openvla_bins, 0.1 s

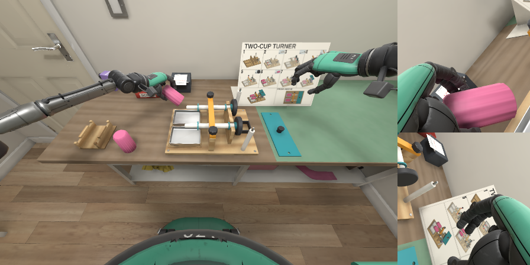R 353 -157 443, 6 24 97, -69 -69 22, 41, tips 15 19 124, 24 75 126, 6 75 126, -10 40 66, -22 39 60. L -138 -185 617, 23 31 92, -51 85 -16, 48, tips 15 -15 124, 24 -80 125, 7 -77 125, -11 -42 56, -22 -42 50. Base. Head 0 46. Camera 493, 0 -62 -78

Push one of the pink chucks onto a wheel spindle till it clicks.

128 128 128 128 128 128 109 128 128 128 128 128 128 128 128 128 128 128 128 128 128 128 126 133 125 121 133 116 88 128 128 128 128 128 128 128 128 128 128 128 128 128 128 128 128 128 128 128 128
